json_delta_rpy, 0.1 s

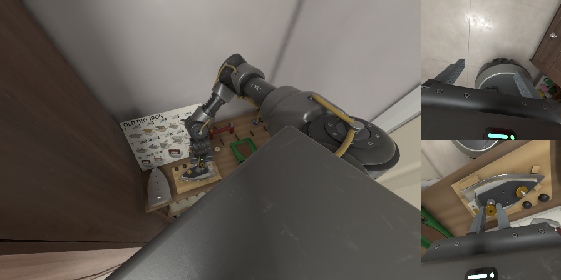R 396 -234 889, -1 0 -100, 52 85 0, 24. L -57 452 570, 0 0 -100, 93 -36 0, 110. Base. Head -40 55. Camera 106 -46 1610, 44 -37 -82, -64 -77 0

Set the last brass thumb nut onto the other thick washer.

{"right": {"position": {"x": 0.0, "y": 0.1, "z": -2.4}, "grip": 0.17}}
